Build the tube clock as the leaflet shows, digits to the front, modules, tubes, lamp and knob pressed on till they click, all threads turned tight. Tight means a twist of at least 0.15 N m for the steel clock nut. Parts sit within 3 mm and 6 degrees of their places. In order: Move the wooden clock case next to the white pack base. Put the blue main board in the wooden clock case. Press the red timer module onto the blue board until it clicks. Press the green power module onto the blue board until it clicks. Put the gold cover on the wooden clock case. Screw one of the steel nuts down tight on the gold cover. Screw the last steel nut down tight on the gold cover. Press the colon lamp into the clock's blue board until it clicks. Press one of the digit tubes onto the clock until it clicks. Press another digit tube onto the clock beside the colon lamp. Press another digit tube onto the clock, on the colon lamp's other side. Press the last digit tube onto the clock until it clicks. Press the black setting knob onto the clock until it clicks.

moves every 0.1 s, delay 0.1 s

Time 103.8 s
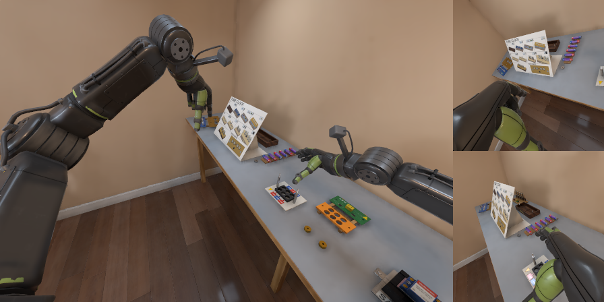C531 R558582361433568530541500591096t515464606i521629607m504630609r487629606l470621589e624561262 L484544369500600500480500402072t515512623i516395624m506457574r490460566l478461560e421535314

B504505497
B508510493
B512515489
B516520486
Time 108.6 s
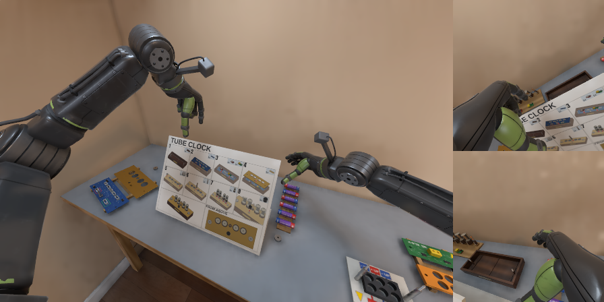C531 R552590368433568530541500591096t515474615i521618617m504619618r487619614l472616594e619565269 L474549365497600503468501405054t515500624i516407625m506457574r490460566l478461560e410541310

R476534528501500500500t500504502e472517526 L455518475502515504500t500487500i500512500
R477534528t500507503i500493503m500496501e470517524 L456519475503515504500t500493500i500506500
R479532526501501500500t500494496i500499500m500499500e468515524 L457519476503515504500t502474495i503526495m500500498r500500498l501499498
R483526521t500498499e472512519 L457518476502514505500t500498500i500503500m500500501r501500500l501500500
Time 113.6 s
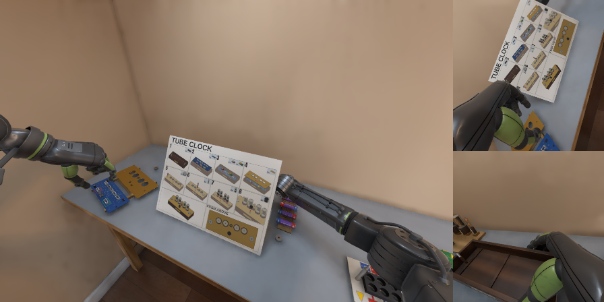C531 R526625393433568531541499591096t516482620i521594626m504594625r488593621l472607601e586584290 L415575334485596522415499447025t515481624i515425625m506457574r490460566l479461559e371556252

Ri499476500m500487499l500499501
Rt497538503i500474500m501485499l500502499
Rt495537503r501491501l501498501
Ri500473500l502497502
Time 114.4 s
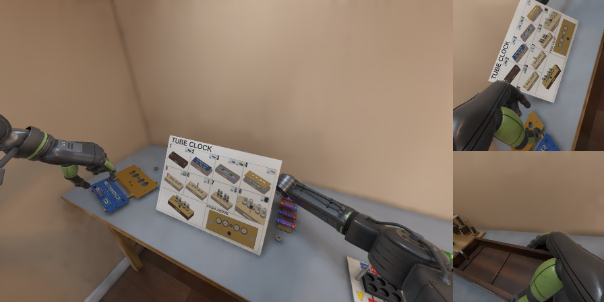C531 R526625393433568531541499591095t519485622i521596625m504595625r488595622l472607601e587583290 L415575334485596521415498447025t515481624i515425625m506457574r490460566l479461559e371556252

R512490498t489534501l500496502
R514490497t501543502i499473497m500483498r500496500l499497502
R516486496t505543502l499500500e514490496
R518484494t508544502i499475497e516488495
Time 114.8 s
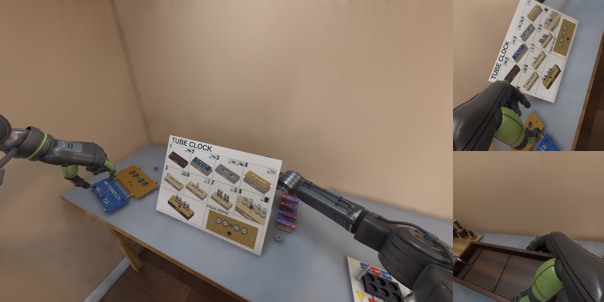C531 R531621392433568531541499591084t512492623i521589626m505591625r488593622l472603603e591581289 L415575334485596521415498447025t515481624i515425625m506457574r490460566l479461559e371556251

R519483494t507544502i499477497m500486498r500496500l500499501 Le499503502
R519484495t505546502r500496500l499498501
R516486495
R510491496t498536497i500479496m500487498r500495500l500501499 L501499499
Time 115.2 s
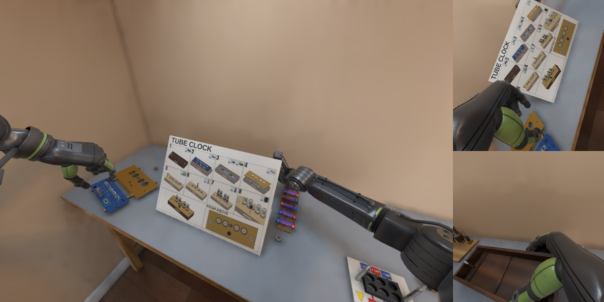C531 R539615391433568531541499591065t519503627i521581625m504585625r488589622l472602604e598577286 L415575334485596522415499447025t515481624i515425625m506457574r490460566l479461559e371556252

Rt498523490i500482497m500482499r500495500l500503498
Rt495495499i501501503m500493503l500501499
Rt497498500i500505503m500499502r500495500l500501500
R500500499t497492503i500503503m500498502r500495500
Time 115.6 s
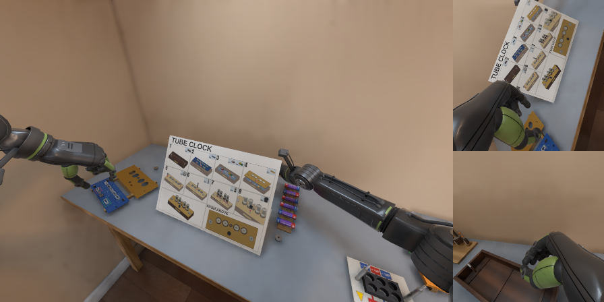C531 R541613390433568531541499591003t518543621i521557623m504565624r488584622l472603602e600576285 L415575334485596521415499447025t515481624i515425625m506457574r490460566l479461559e371556252

R501499499m500495500r500495500
Rt499501500m500495500r500495500l501498501
R501498499t500502500i500494500m500494500r500495500l501497502
Ri500494500m500495500r500495500
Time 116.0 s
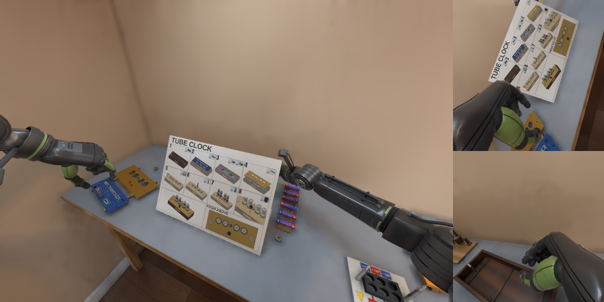C531 R541613390433568531541499591011t515535624i521560626m504563625r488578622l472603603e600576285 L415575334485596521415499447025t515481624i515425625m506457574r490460566l479461559e371556252

Ri500494500m500495500r500495500l500499500
Rt500502500i500494499m500494499r499494500l500496502
Rm500495500r499494500l500495502
Rt500502500i500497500m500495500r500494500l500495502
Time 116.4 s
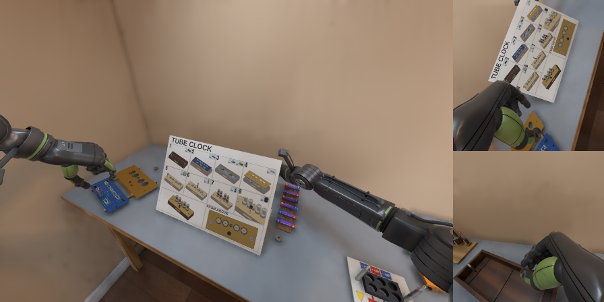C531 R542613390433568531541499591003t515538624i521553626m504557625r488571622l473598605e600576285 L415575334485596521415499447025t515481624i515425625m506457574r490460566l479461559e371556252

R500502501499502499500t500488500i500515500m500512500r500499500l501476503
R498508506498507497500t500486500i500518500m500515500r500502500l500482502
R497513509498511495500l500483500
R498513508498511495500l499495499
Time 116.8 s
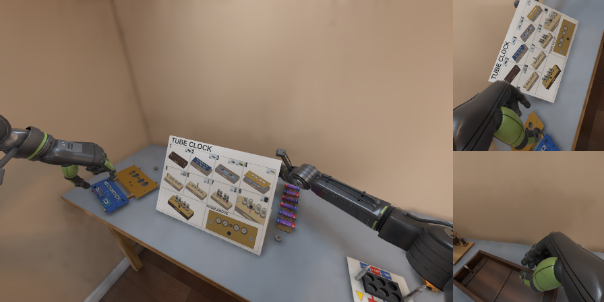C531 R541615392436569533545499589017t515531624i521561626m504563625r488568622l473577610e598576287 L415575334485596522415499447025t515481624i515425625m506457574r490460566l479461559e371556252

R499511506498508496500
R500512503499504498500
R500514501
R501514500
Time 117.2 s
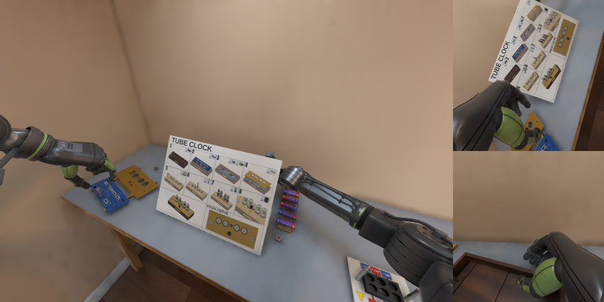C531 R541621395444574538555499583029t515525624i521569625m504569625r487569622l472572609e592579289 L415575334485596521415499447025t515481624i515425625m506457574r490460566l479461559e371556252

R501511499
hold
hold
R500498499
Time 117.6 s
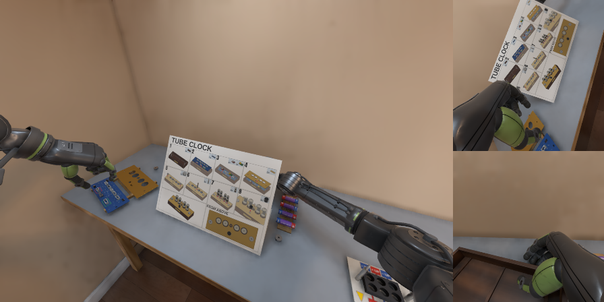C531 R541626395444574538555499583030t515525624i521569625m504569625r487569622l472572609e590582289 L415575334485596522415499447025t515481624i515425625m506457574r490460566l479461559e371556252

Rt500505500i500495500m500495500r500494500l500495500
hold
Rt500505500i500495500m500495500r500494500l500495500
Rt500504500i500495500m500495500r500494500l500494500
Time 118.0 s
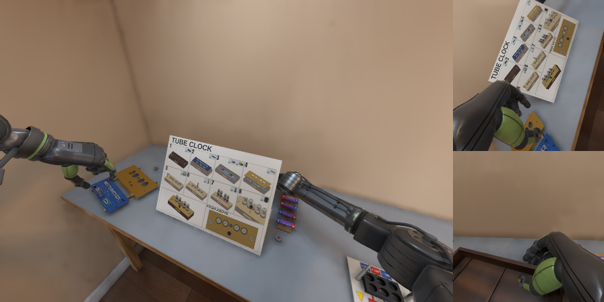C531 R541626395444574538555499583022t515529624i521565625m504565626r487564622l472567610e590582289 L415575334485596522415499447025t515481624i515425625m506457574r490460566l479461559e371556252

Rt500504500i500495500m500495500r500494500l500494500
Ri500495500m500495500r500494500l501494500
Rt500504500i500494500m500494500r500494499l501494500
Rt500504500i500494500m500494500r500494500l500494500
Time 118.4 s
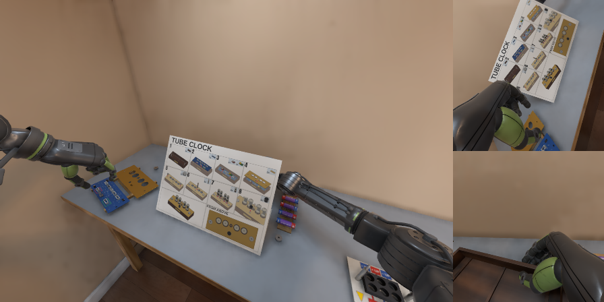C531 R541626395444574538555499583012t515533624i521560626m504559626r487558622l472561610e590582289 L415575334485596521415499447025t515481624i515425625m506457574r490460566l479461559e371556252

Rt500504500i500494500m500494500r500499499l500494500
Rt500504500i500494499m500500499l500495500
Rt500504499i500498499m500499499r500498499l500496500
Rt501511496i500496498m500497498r500499500
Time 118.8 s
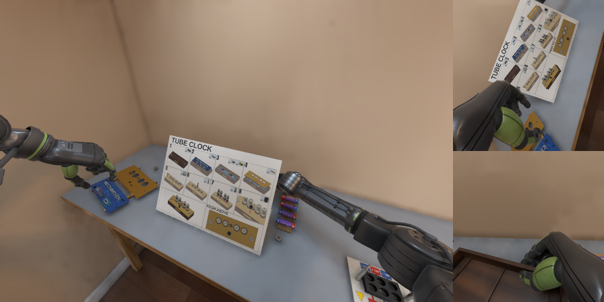C531 R541626395444574538555499583006t515535625i521555626m504556626r487556621l472554610e590582289 L415575334485596522415499447025t515481624i515425625m506457574r490460566l479461559e371556252

Rt502517494i499493497m500495498l501498499
Rt502517493i499492496r501498499l501498499
Rt502517494i499491497m500495498
hold
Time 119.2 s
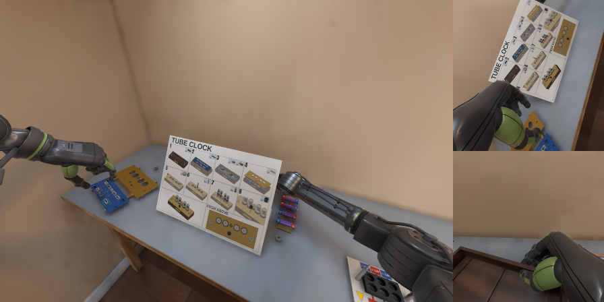C531 R540626395444574538555499583003t515536624i520554625m504555625r488554621l472553609e590582289 L415575334485596521415499447025t515481624i515425625m506457574r490460566l479461559e371556252

hold
Rr500499500
hold
R503499501500498500500
